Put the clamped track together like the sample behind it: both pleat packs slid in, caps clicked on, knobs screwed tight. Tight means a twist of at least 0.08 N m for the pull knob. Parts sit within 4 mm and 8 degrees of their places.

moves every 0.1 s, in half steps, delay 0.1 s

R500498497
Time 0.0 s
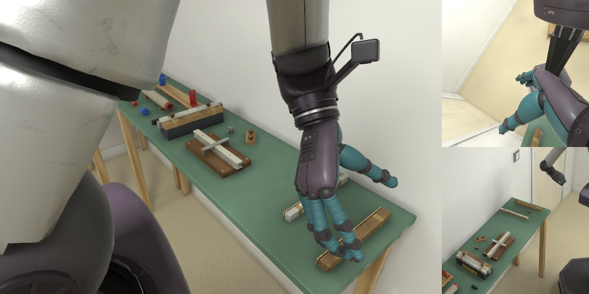C535 R544583315569567472437536431096t515488623i521606624m504606625r487607622l472604602e504469306

B501503501
B502509503
R499500499 B504519506
B506529509
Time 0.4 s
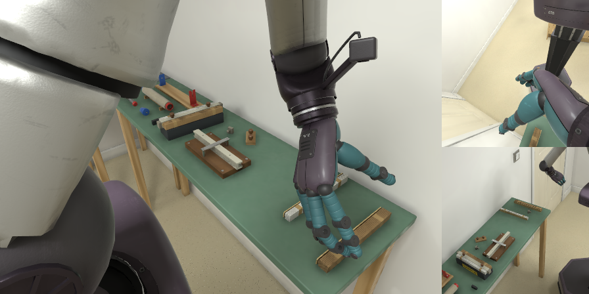C535 R543583319569567473437536431096t515488623i521606624m504606625r487607622l472604602e503469310

B509539512
B510546515
B511553517
B512558518
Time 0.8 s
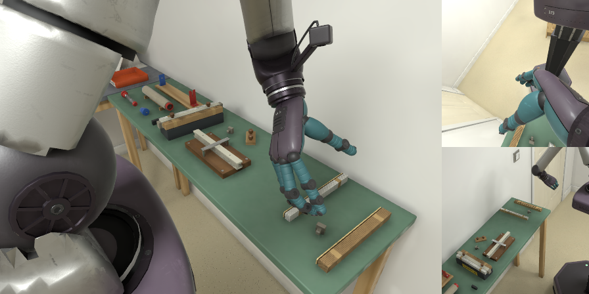C535 R536583342570567475440536428096t515488623i521606624m504606625r487607622l472604602e496469330

B513563520
B514565521
B514566521
B514566521
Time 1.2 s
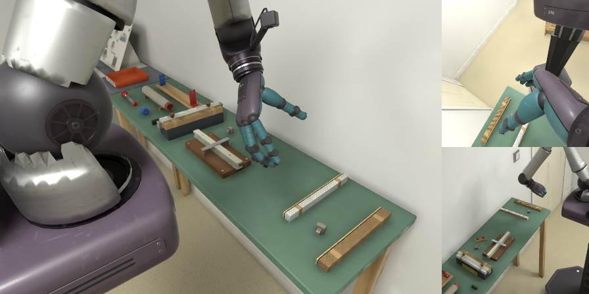C535 R523583374572567480445536425096t515488623i521606624m504606625r487607622l472604602e485469360

B513565521
B512561520
B512556518
B511550516
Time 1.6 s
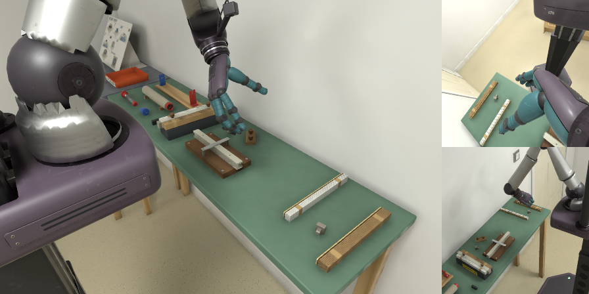C535 R510583403573567484449536422096t515488623i521606624m504606625r487607622l472604602e472469387

B509543513
B507535511
B506526508
B504516505
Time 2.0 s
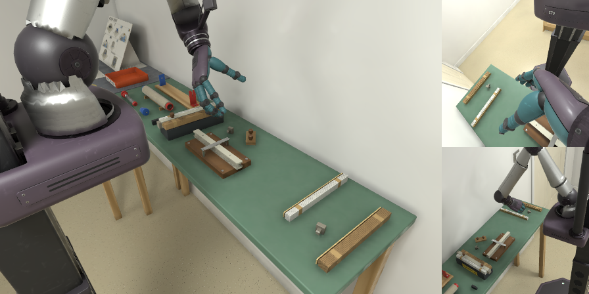C535 R501583421573567486452536420096t515488623i521606624m504606625r487607622l472604602e464469403

hold
hold
hold
hold
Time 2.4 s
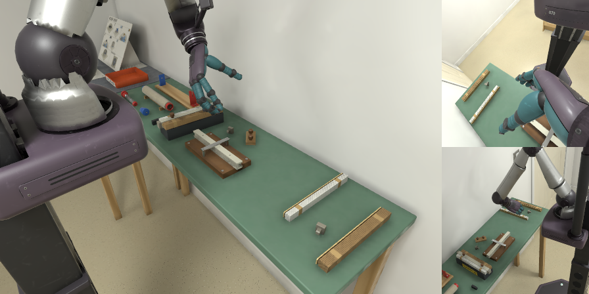C535 R501583421573567486452536420096t515488623i521606624m504606625r487607622l472604602e463469404

hold
hold
hold
hold
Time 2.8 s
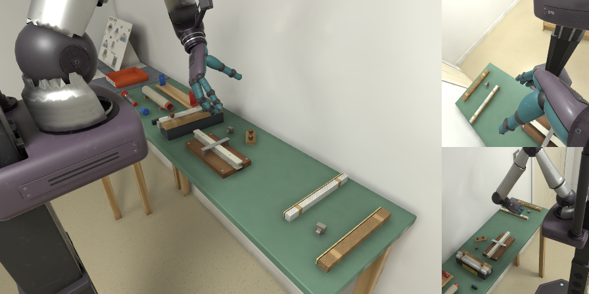C535 R500583422573567486452536420096t515488623i521606624m504606625r487607622l472604602e463469405

R500500497
R500508497e500510500
R500524497e500526500
R500542497e501544501
R499560496e503556506
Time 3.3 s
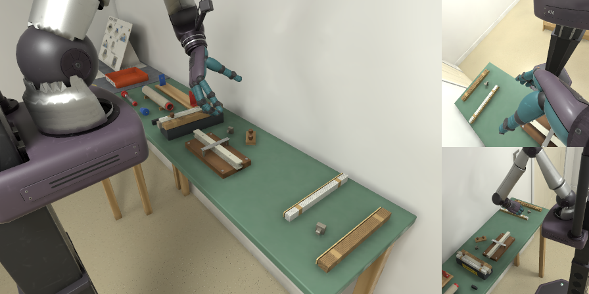C535 R500586422573567486452536420096t515488623i521606624m504606625r487607622l472604602e463472405

R500564497e504562507
R499564496e504562507
R500558497e503558503
R499556496e501556501
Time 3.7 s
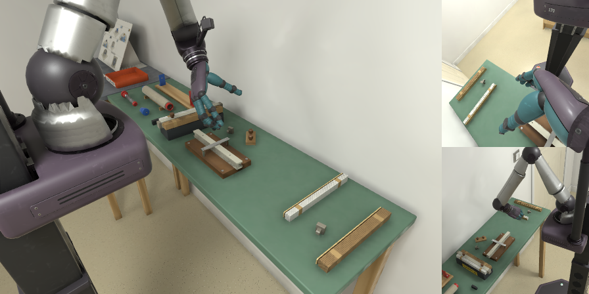C535 R500597422573567486452536420096t515488623i521606624m504606625r487607622l472604602e464481406

R500548497e499552496
R500532497e495542491
R500516497
hold
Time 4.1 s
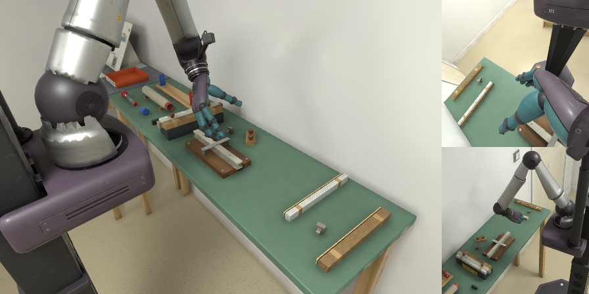C535 R500603422573567486452536420096t515488623i521606624m504606625r487607622l472604602e463489405

hold
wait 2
Rr500498500
Ri501500500m501500500r500475500l501490505
Ri502500500m502500500r501445484l504460505
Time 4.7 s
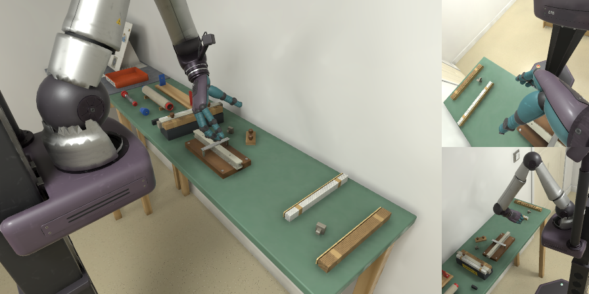C535 R500603422573567486452536420096t515488623i521606624m504606625r487599622l472602603e463489405

Ri502500500r502441459l507438483
Rr502463446l506449456
Rr501488463l503476456
Rl500498474
